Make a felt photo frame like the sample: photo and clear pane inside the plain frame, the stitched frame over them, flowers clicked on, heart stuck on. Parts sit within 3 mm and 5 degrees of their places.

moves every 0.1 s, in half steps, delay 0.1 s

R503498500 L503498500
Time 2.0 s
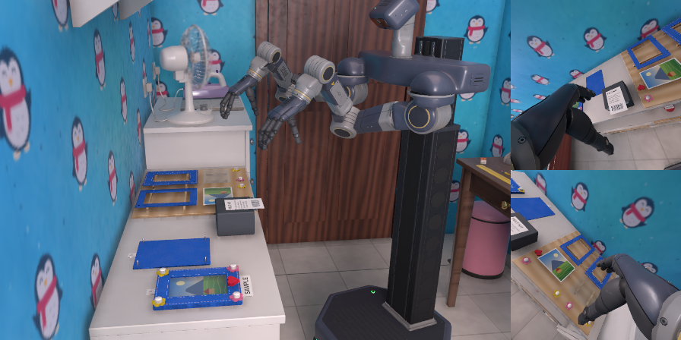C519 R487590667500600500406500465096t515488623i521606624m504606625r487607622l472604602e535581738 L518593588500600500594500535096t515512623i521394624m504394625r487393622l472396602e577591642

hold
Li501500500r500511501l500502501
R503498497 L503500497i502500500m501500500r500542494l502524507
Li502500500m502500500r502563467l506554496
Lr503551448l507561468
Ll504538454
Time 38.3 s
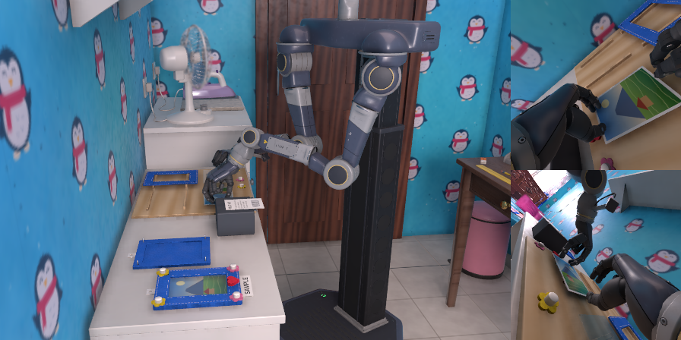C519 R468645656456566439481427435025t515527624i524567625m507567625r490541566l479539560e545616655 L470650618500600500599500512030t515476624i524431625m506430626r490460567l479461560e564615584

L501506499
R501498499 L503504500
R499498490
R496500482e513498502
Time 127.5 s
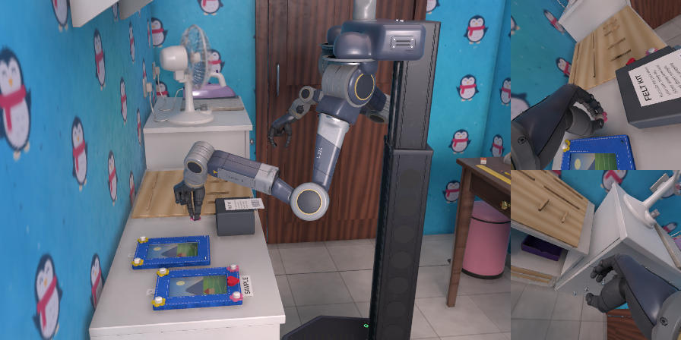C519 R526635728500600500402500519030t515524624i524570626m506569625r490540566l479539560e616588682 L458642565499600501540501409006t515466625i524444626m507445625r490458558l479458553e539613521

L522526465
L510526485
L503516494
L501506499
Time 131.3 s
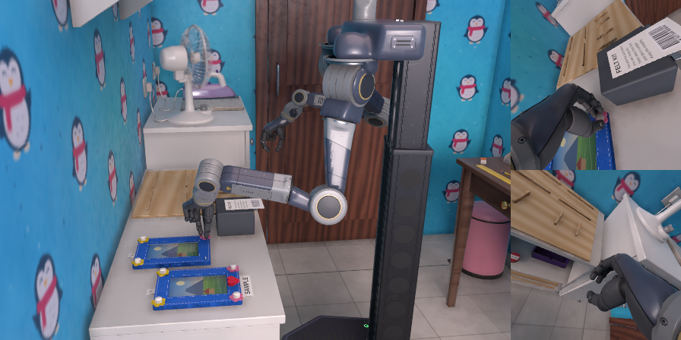C519 R513636706500600500400500510025t515527624i524567625m506568625r490540566l479539559e612593681 L463650559500600500540500408012t514469625i524442626m506442625r490458558l479459552e544615524

R442504404500482500500 L503466486501498501500t500504500i500493500m500492500r500502503l500501503e499496487
R442502404501482501500 L508458454504492504500t501502499r500502504
R443502402501482501500 L514460421507486507500i499496500r500503504
R448504401499480501500 L516470400510482507500r500502503l500500502
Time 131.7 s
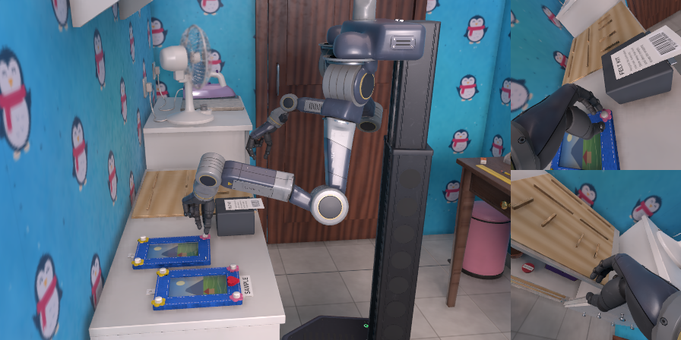C519 R501637688500600500400500498027t515526624i524567625m506568626r490540566l478539559e602599683 L464644552498600502544502410022t515472625i524435626m506435625r490460561l479460555e547616523

R455504400499480501500 L517482390511478509500r500500502
R462504396500480500500 L517490387512474510500r500500502l500500502
R472504392500480500500e451526494 L517492387512472513500r500500502
R483504392500480500500e458522490 L517492387512470513500r500500502l500500502
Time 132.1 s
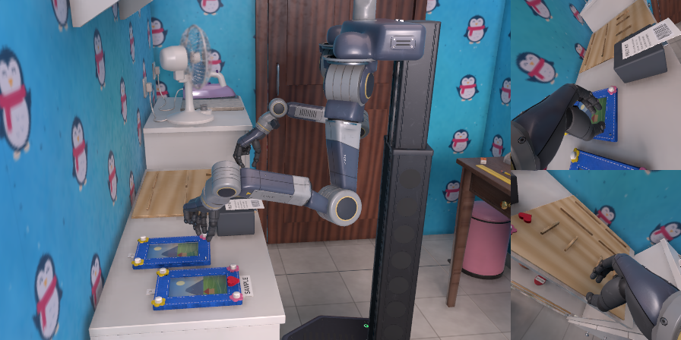C519 R491638666500600500401500483027t515526624i524567625m506568626r490540566l478539559e590605682 L467640528489599509559514420022t515472624i523435626m506435625r490461564l478460557e553617526

R493504391500480500500e464522482 L517492390515470513500
R500504387500482500500e467522476 L517492390515470513500r500499501l501501502
R506504387500484500500e468522472 L519492389512470513500
R507506388499484501500e468524467 L519492389511470512500l500501501
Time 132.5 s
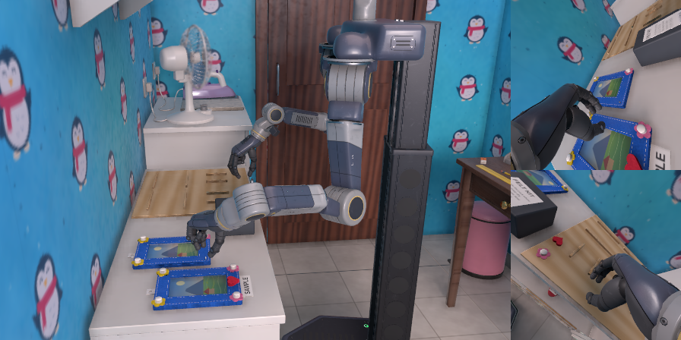C519 R490639641500600500405501469027t515526624i524567625m506568626r490540566l478539559e582610678 L470638504476596516573529438022t515472624i523435626m506435625r490460565l479460559e554616524

R506508390499486501500e467524459 L517492390511474512500
R506516398500488500500e470522457 L516492394510478510500
R505524412500492500500e478516463 L513492403508482509500
R504528446500496500500 L511494427505486506500
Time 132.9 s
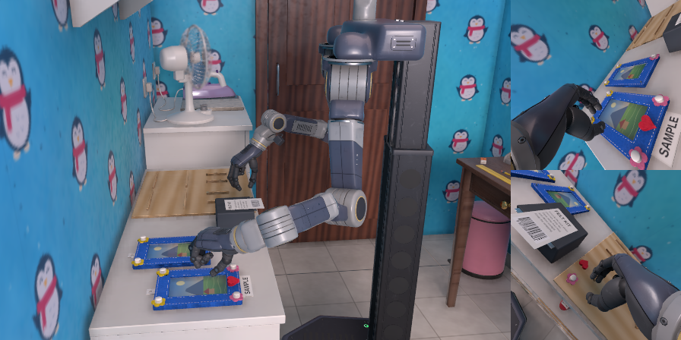C519 R491642618500600500408500460027t515526624i524567625m506568626r490540566l478539559e576614669 L473636481465592519580540455022t515472624i523435626m506435625r490460566l478461559e553614515

R503528477 L508494454503492503500
R502518496 L506496480
hold
hold
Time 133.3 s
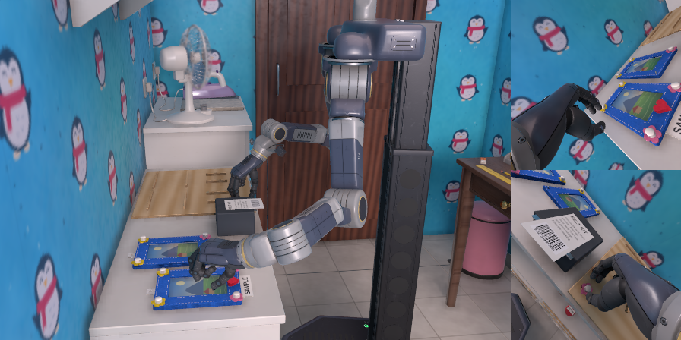C519 R491647613500600500409500459027t515526624i524567625m506568626r490540566l478539559e576614668 L474636472462591519581542460022t515472624i523435626m506435625r490460566l478461559e553612511

hold
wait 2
R501500504 L501498504
R503500506 L503498506
hold
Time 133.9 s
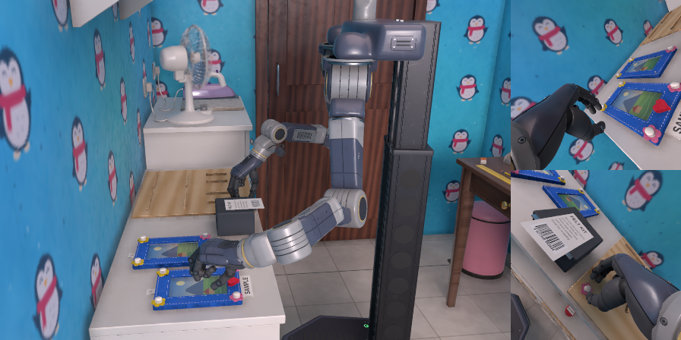C519 R491647613500600500409500459027t515526624i524567625m506568626r490540566l478539559e576614669 L474636472462591519581542460022t515472624i523435626m506435625r490460566l478461559e553612512

hold
L501498501
hold
R500506500499498501500
R500518500
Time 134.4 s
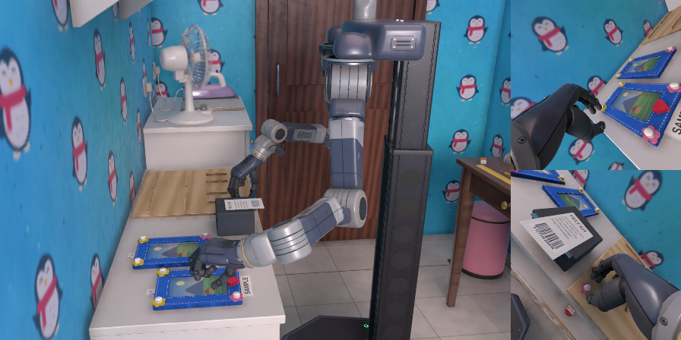C519 R491647613500600500409500459027t515526624i524567625m506568626r490540566l478539559e576614669 L474636472462591519581542460022t515472624i523435626m506435625r490460566l478461559e553612512

R500524500t500505500i500496500m500494500
R501522501
R501514501t500505500i500496500m500494500
R501506501t500504500i500496500m500494500
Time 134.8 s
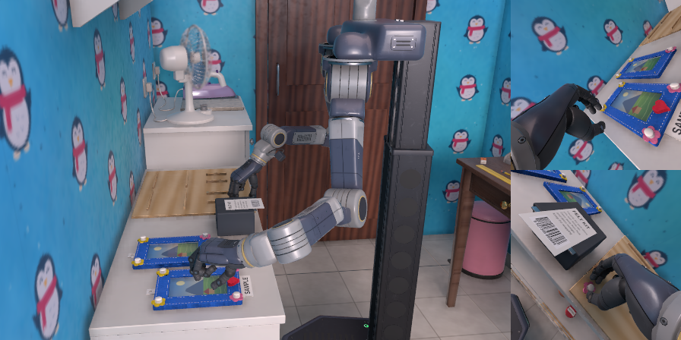C519 R491652613500600500409500458017t515531624i524564625m506562626r490540566l478539559e576614670 L474636472462591519581542460022t515472624i523435626m506435625r490460566l478461559e553612512

Rt500504500i500496500m500494500
Rt500504500i500496500m500494499
Rt500504500i500495500m500494499
Rt500499500i500495500m500499499
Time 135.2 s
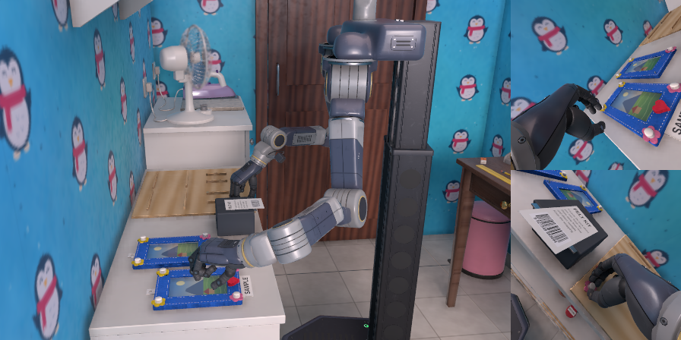C519 R490652613500600500409500458010t515533625i524559625m506557626r490540566l478539559e576614670 L474636472462591519581542460022t515472624i523435626m506435625r490460566l478461559e553612512

Ri500495500
Rt500506499i499499500m500498499
Rt501511497i499500499m500496499r500500498l501500498
Rt501508498m500497499r500500497
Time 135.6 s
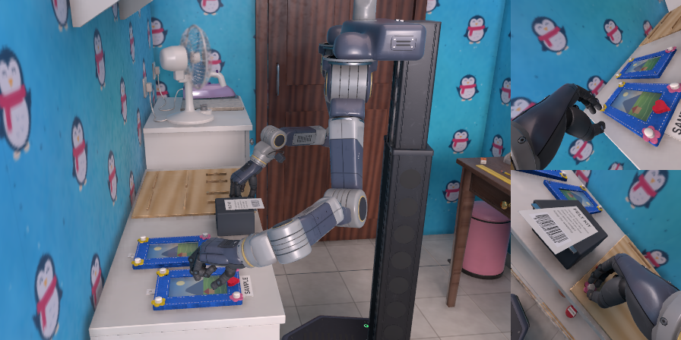C519 R490652613500600500409500458009t515533625i524557626m506556625r490540566l478539559e576614670 L474636472462591519581542460022t515472624i523435626m506435625r490460566l478461559e553612512

Ri500498499l501500497
Rt500505499i500496499m500496499r500500497
Rl500500498
R501492501i499497499r500501498l500501498
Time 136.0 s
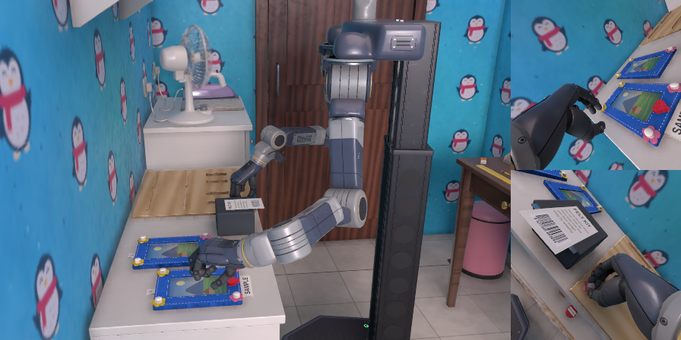C519 R490652613500600500409500458007t516534625i524558625m507556626r490540562l479539556e576614670 L474636472462591519581542460022t515472624i523435626m506435625r490460566l478461559e553612512

R501478501t499507498r500501498
R503454500
R503426497500502500500m499497498r499501498l500501499
R496408484500504500500t500507498
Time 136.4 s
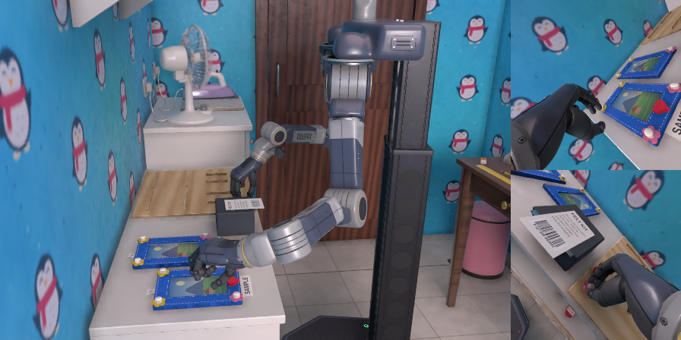C519 R491645613500600500409500458007t515534625i524557625m507555626r490541560l479540555e576615666 L474636472462591519581542460022t515472624i523435626m506435625r490460566l478461559e553612512

R491404464500506500500m500496498
R486420436500508500500t500508498m500496498r500501499l500500499
R480446412501508499500
R475470397501510499500r500501499l500500499
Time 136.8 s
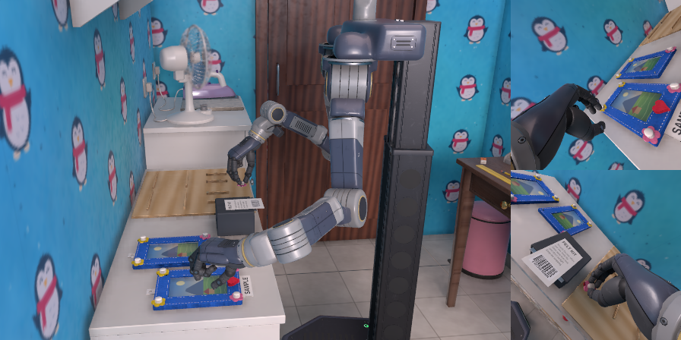C519 R488627603500600499407499463007t515535625i524557625m506555625r490542559l478541553e570618635 L474636472462591519581542460022t515472624i523435626m506435625r490460566l478461559e553612512

R470486393500510500500i500497499
R471494390499510501500
R471498390500512503500
R471498390500512503500
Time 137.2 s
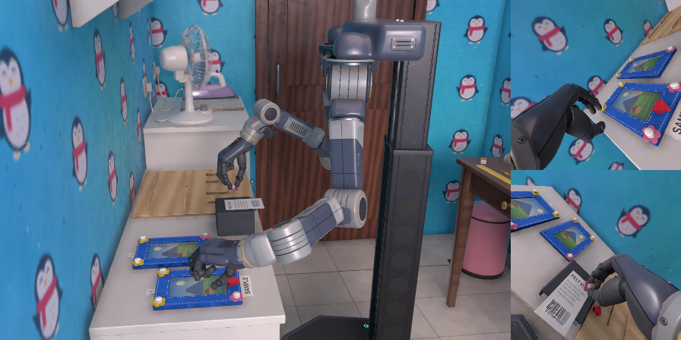C519 R481624579501600500404500471006t515535625i524557625m506555625r490542558l478541553e565611613 L474636472462591519581542460022t515472624i523435626m506435625r490460566l478461559e553612512

R473498390499512501500
R473498390499512501500e478452427
R471500390499510501500e475446430
R472506392499510501500
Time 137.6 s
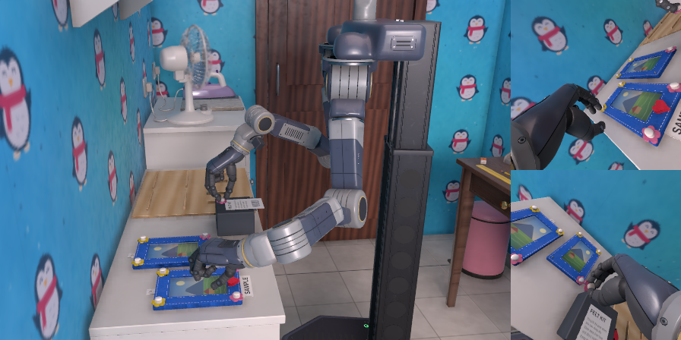C519 R474624554500600500402500479006t515535625i524557625m506555625r490542558l478541553e560601597 L474636472462591519581542460022t515472624i523435626m506435625r490460566l478461559e553613512

R473516393499510501500
R476538405499510501500
R481566424499508501500
R489582450497506500500
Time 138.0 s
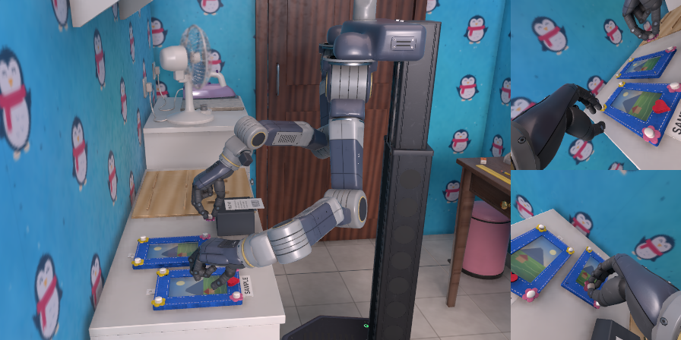C519 R468629532500600501401500486006t515535625i524557625m506555625r490542558l478541553e550590589 L474636472462591519581542460022t515472624i523435626m506435625r490460566l478461559e553613512

R496582476497504500500
R500568494497504500500
R503548503
R503528503
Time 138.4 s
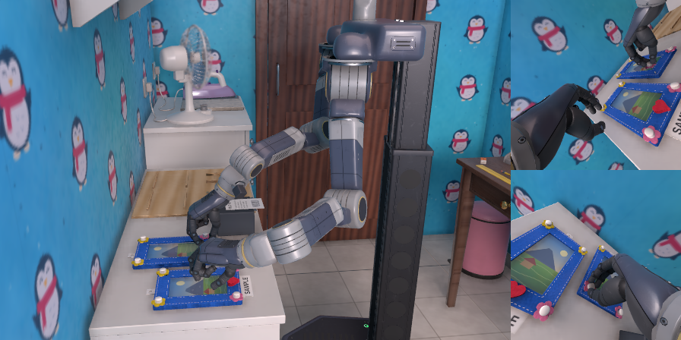C519 R466645527500600500401500489006t515535625i524557625m506555625r490542558l478541553e545588589 L474636472462591519581542460022t515472624i523435626m506435625r490460566l478461559e553613512

hold
R503502503
hold
hold
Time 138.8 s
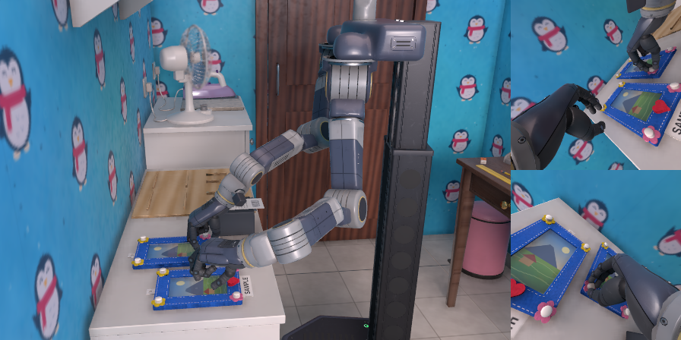C519 R466648527500600500401500489007t515535625i524557625m506555625r490542558l478541553e545589590 L474636472462591519581542460022t515472624i523435626m506435625r490460566l478461559e553613512

hold
R504500507500494500500
R504502510501488501500
R504504507501490501500
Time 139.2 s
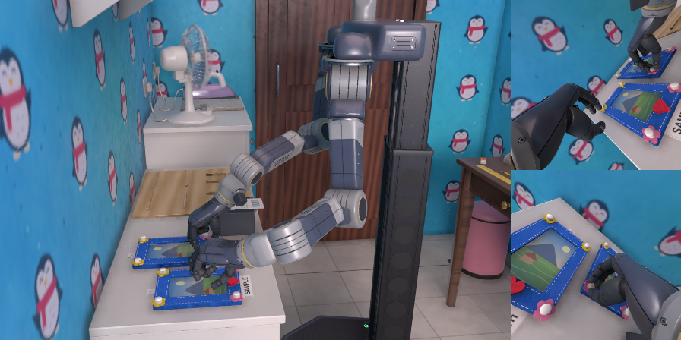C519 R467648528500600500401500485007t515535625i524557625m506555625r490542558l478541553e546590591 L474636472462591519581542460022t515472624i523435626m506435625r490460566l478461559e553613512

R503502503
R503504503
R503504503
R503506503
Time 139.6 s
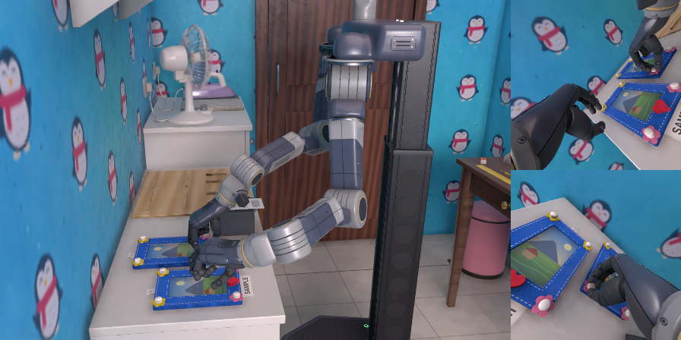C519 R467649528500600500401500483007t515535625i524557625m506556625r490542558l478541553e546591591 L474636472462591519581542460022t515472624i523435626m506435625r490460566l478461559e553613512

R501506501
R501508501
R501510501
R503516503
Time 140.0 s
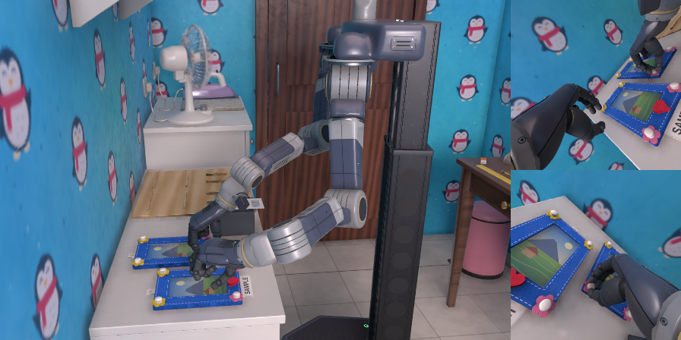C519 R467651528499600500401499483007t515534625i524557625m506555625r490542558l478541553e546591591 L474636472462591519581542460022t515472624i523435626m506435625r490460566l478461559e553613512

R503520503
R503520503
R504520504
Rt502510497i499499500r500500499l501500499
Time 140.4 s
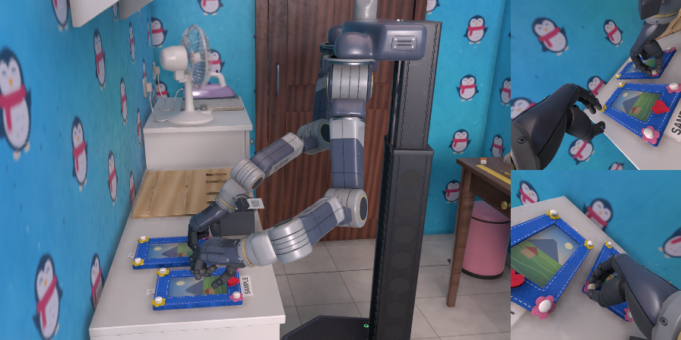C519 R466651528498600499401498483007t515533625i524556625m506554624r490542558l478541553e545590591 L474636472462591519581542460022t515472624i523435626m506435625r490460566l478461559e553612512

hold
R505510506
R505500506
R504492504
R504486504
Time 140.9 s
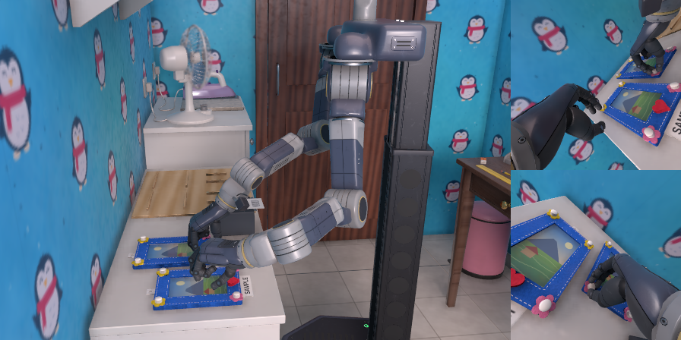C519 R467651528499600500401500483007t515534625i523558625m506555625r490542557l479541552e546591591 L474636472462591519581542460022t515472624i523435626m506435625r490460566l478461559e553613512

hold
R504492502t501506498r500500501l500500501
Rt501506499
hold
Rr500499501l500500501
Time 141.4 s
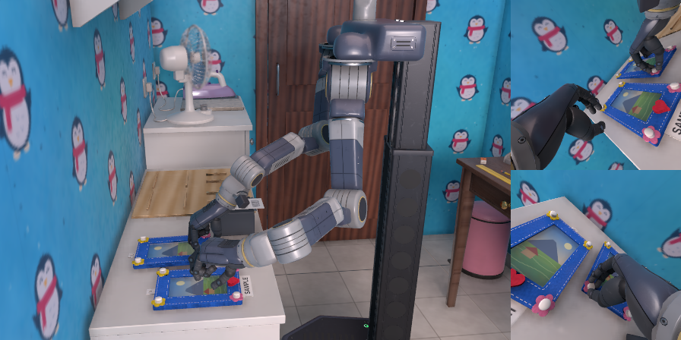C519 R467650528500600500401500483008t515534625i523558626m506555625r490542558l478541553e546591591 L474636472462591519581542460022t515472624i523435626m506435625r490460566l478461559e553613512

hold
hold
R503496503
hold
hold
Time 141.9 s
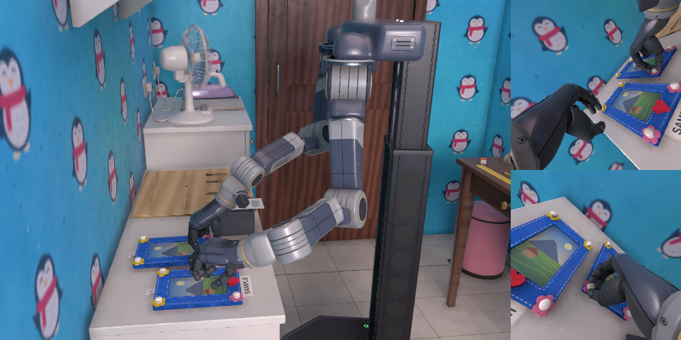C519 R467649528499600500401500483008t515534625i523558626m506555625r490541559l478541553e546591591 L474636472462591519581542460022t515472624i523435626m506435625r490460566l478461559e553613512

R501500501
R501502501t500505498i500498499m500497498
R501502501t500502500i500499500m500499500
R503502503t500499500i500501500m500501500
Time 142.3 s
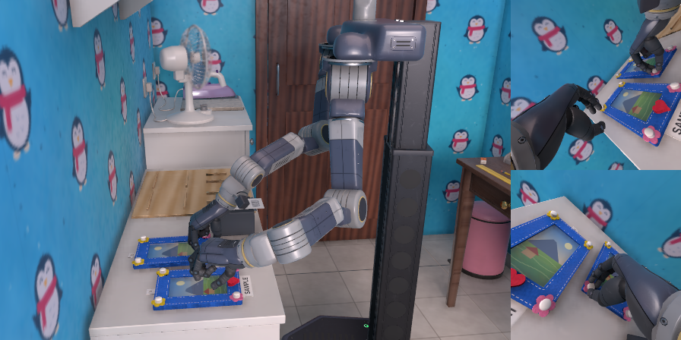C519 R467650528500600500401500483009t515533625i524558626m506556625r490541559l478541553e546591591 L474636472462591519581542460022t515472624i523435626m506435625r490460566l478461559e553613512

Rt500498500i500502500m500502500
R503496503t500496500i500504500m500504500e502494493
R501484504t500495500i500505500m500505500
R498468510t500495500i500506500m500508500r500500502l500500502 L501496501t500504500i500495500m500495500
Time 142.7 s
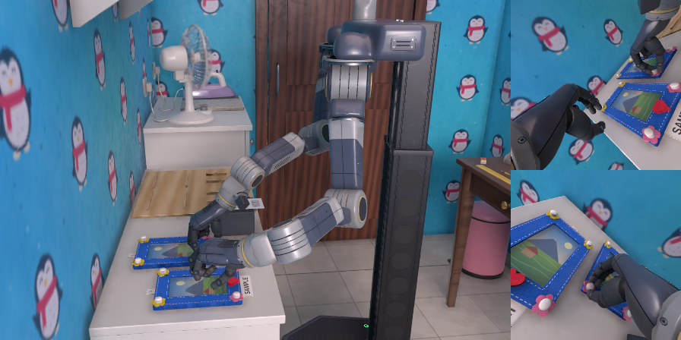C519 R467649528499600500401499483015t515530625i524562626m506559625r490541559l478541553e547591591 L474636472462591519581542460022t515472624i523435626m506435625r490460566l478461559e553612512

R486458535r500500504l500500503 L503482506499502501500t500507500i500492500m500492500
R473454561t500499499l501498505 L502468517497508500500t500507500
R464462581m500502500r500500503l501498503 L503464550496514498500
R461472589500498500500r500500502l501499503 L502470584494522500500
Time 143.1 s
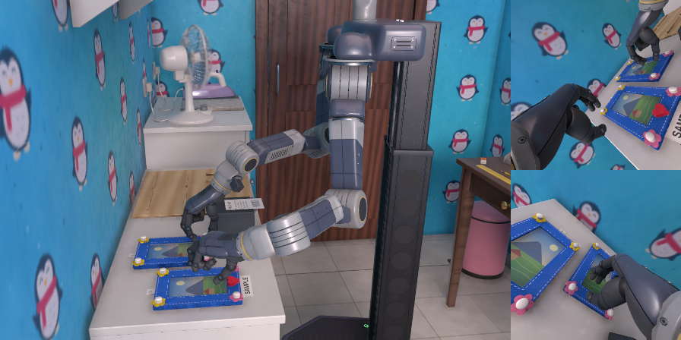C519 R461640539499600500401499483023t515528624i524566626m506565625r490541563l479539558e549595594 L474631477464591519579541455037t515479624i523427626m506427625r490460566l478461559e553613513

R458480595r500500502 L501480603492528500500e509512533
R456482594500498500500 L501490612490532498500e509512533
R458484592r500499501 L504496615492536497500
R458484592500498500500r500499501e481506515 L502498616490540498500
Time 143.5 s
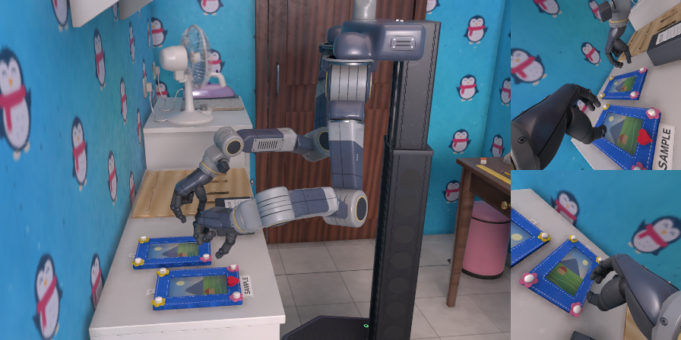C519 R451636562500600500402500482023t515528624i524566626m506566625r490541565l479539560e547599599 L474628504471593521564536432038t515480624i523427626m506427625r490460566l478461559e554616521

R459482594500498500500e480502514 L501498615490544498500
R465484597500498500500 L502498616490546498500
R475484598 L504498615487548498500
R482482600500498500500 L502498616487548498500
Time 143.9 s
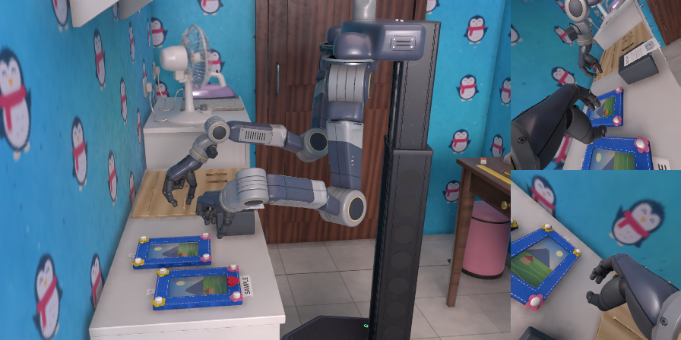C519 R443633583500600500402500480023t515528624i524566626m506566625r490540566l479539560e543600603 L475628529479596521536527411038t515480624i523427626m506427625r490460566l478461559e553616524

R492482602 L502498616487548498500
R503482602500498500500e492512521 L502498616487548498500
R511484602e497512520 L502498616489550497500
R518484601500498500500 L502496616489550497500
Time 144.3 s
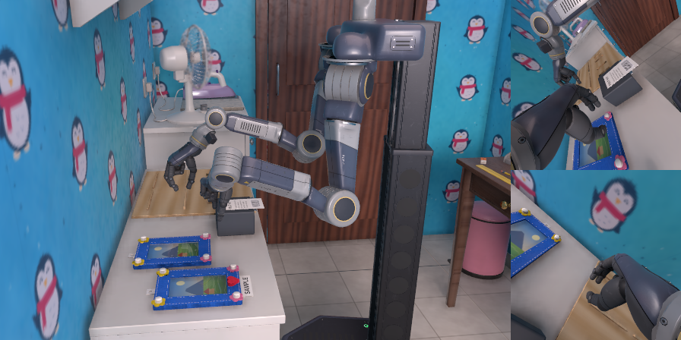C519 R443630602500600500402500479023t515528624i524566626m506566625r490540566l479539560e542603608 L475628551488598518506519402038t515480624i523427626m506427625r490460566l478461559e547615521

R521484601 L502498616487548498500e433478470
R521484601500498500500 L504498618487546498500e420472477
R521484601501498499500 L502498616489544500500
R523484600501498499500 L502498616490544498500
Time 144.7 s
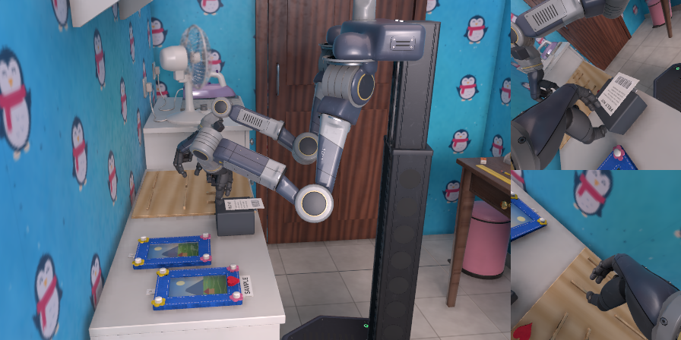C519 R448626627500600500403500477023t515528624i524566626m506566625r490540566l479539560e540606614 L476628579495599510467508406038t515480624i523427626m506427625r490460566l478461559e530609517

R521484595 L504500618490542498500
R519484587 L504504618492538500500
R515488566e478494512 L503520610493534498500
R512492541e483494505 L501538600493532498500
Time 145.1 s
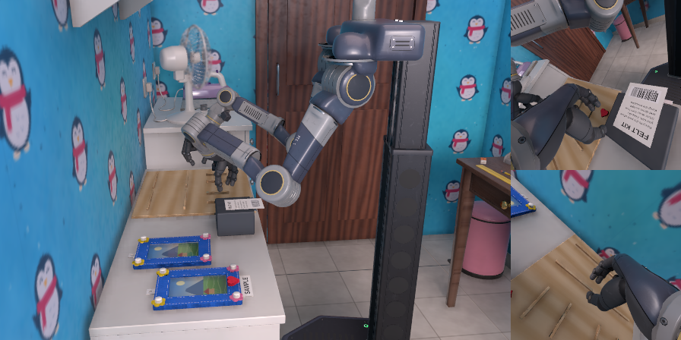C519 R451623642500600500403500477023t515528624i524566626m506566625r490540566l479539560e536606619 L476630600499600504444503417038t515480624i523427626m506427625r490460566l478461559e510600526

R507496519500498500500e490496504 L502562572494528500500
L502578542497520500500
R501498499500500500500 L500566517499510501500
L500544503500504500500
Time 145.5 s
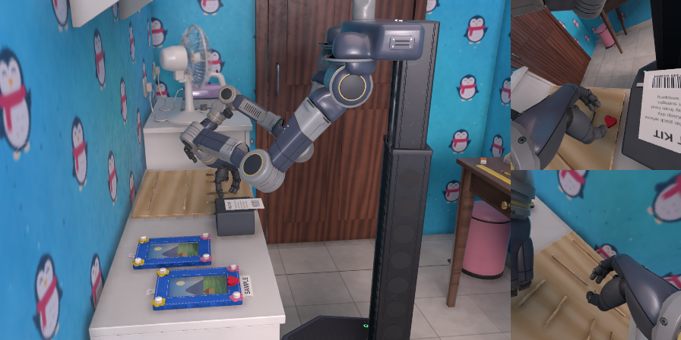C519 R452623645500600500403500476023t515528624i524566626m506566625r490540566l479539560e535606620 L477645611500600500431500427038t515480624i523427626m506427625r490460566l478461559e505597537

L500522497
R503500500 L501506499501500501500
hold
hold
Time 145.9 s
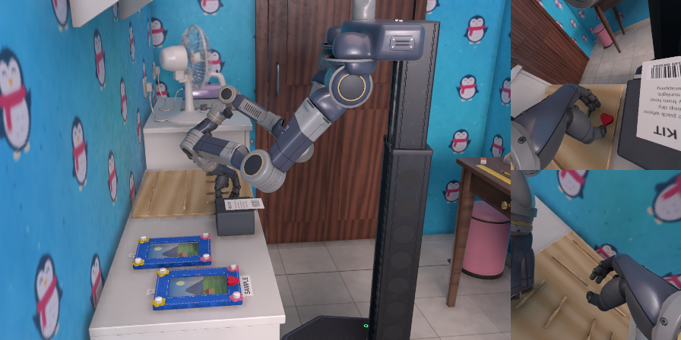C519 R452623645500600500403500476023t515528624i524566626m506566625r490540566l479539560e535606620 L476647611500600500431500427038t515480624i523427626m506427625r490460566l478461559e505598537

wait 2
R501500499 L503498497
hold
R503500497
hold
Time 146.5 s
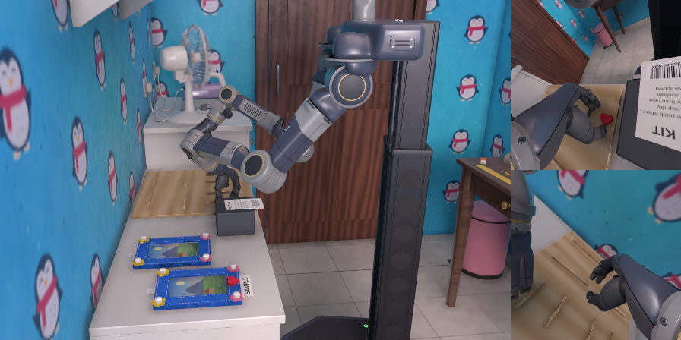C519 R452623645500600500403500476023t515528624i524566626m506566625r490540566l479539560e536606620 L477647611500600500431500427038t515480624i523427626m506427625r490460566l478461559e505598537

hold
L501500499
L501506499
L501518499
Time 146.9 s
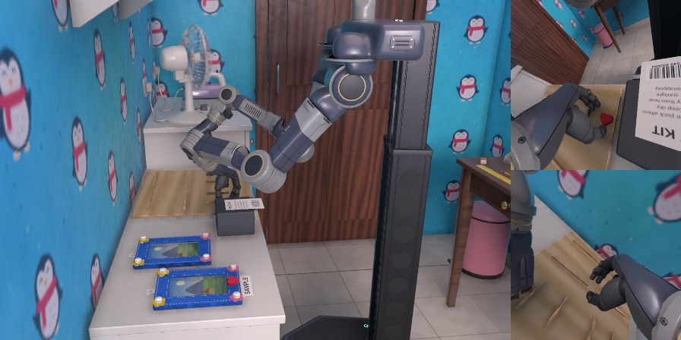C519 R452623645500600500403500476023t515528624i524566626m506566625r490540566l479539560e536606620 L476648611500600500431500427038t515480624i523427626m506427625r490460566l478461559e506598537

L501524499499502499500t500495500i500506500m500505500
L501524499
L501514499i500506500m500505500
L503506500t500496500i500506500m500505500
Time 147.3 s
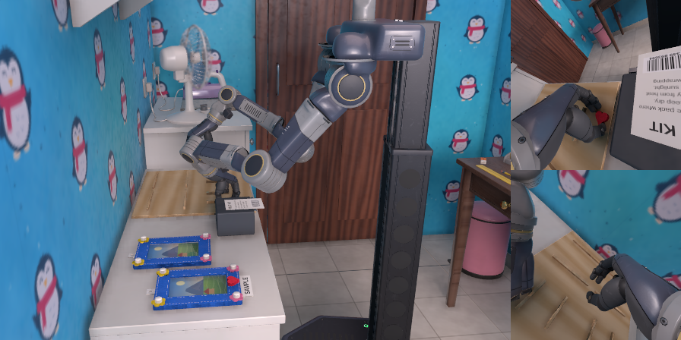C519 R452623645500600500403500476023t515528624i524566626m506566625r490540566l479539560e536606620 L477653611501600500431500428028t515475624i523432626m506431625r490460566l478461559e506599538

Li500506500m500505500
Lt500497500i500506500m500505500
L501498499t500501500i500506500m500505500
Lt500498499i500502499m500501499
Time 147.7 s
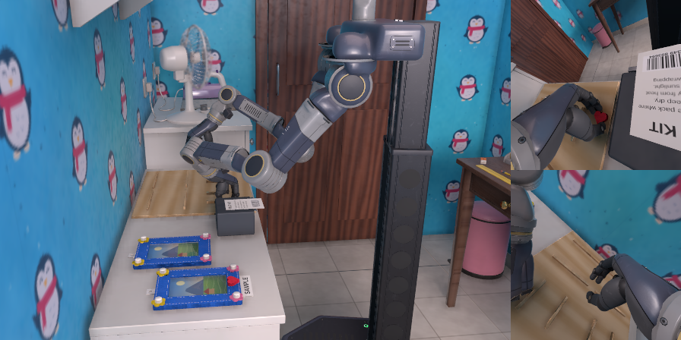C519 R452623645500600500403500476023t515528624i524566626m506566625r490540566l479539560e536606620 L477653611500600500431500428022t515475624i524438626m506436626r490460566l478461559e506599538

Lt501492498i500503498m500502498r500500499l501500499
Lt501488498r500500497l501500497
Lt501490498i499503499m500502499
Li499504499m500503499r500500497
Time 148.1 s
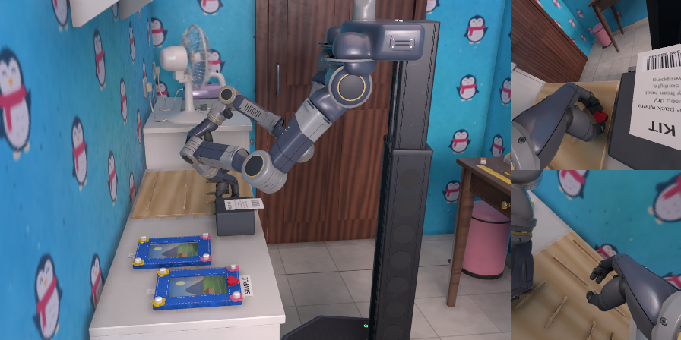C519 R452623645500600500403500476023t515528624i524566626m506566625r490540566l479539560e536606620 L476653611500600500431500428020t515472624i524438625m506436625r490460563l479461557e506599538

Lt500493499i499505499m500504499r500500497l501500498
Ll501499498
Lr500500497l500500498
L503492500t501493498r500500497l500500498
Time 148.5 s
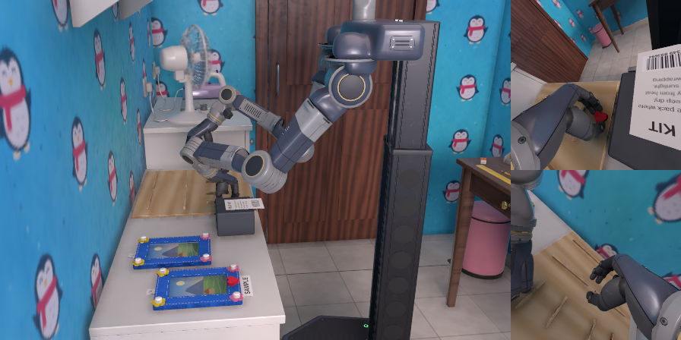C519 R452623645500600500403500476023t515528624i524566626m506566625r490540566l479539560e536606620 L476653611500600500431500428020t515472624i524439625m506437625r491460560l479460555e506599538

L503478500
L501456499501492501500r499499498l500499498e495494486
L500432497501478501500e499498473
L500422492500462500500
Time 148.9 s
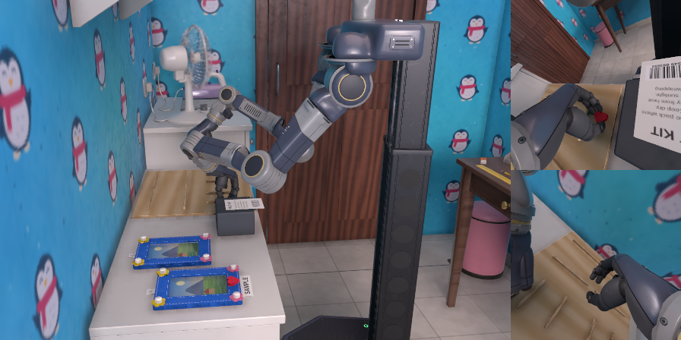C519 R452623645500600500403500476023t515528624i524566626m506566625r490540566l479539560e536606620 L476642610500600500439500421019t515472624i524439625m506437625r490460558l479460552e506598535

L499426482499452499500r500499499l500499499
L498436472500446500500
L495448463500444500500
L493462457500444500500r500498499l500499499
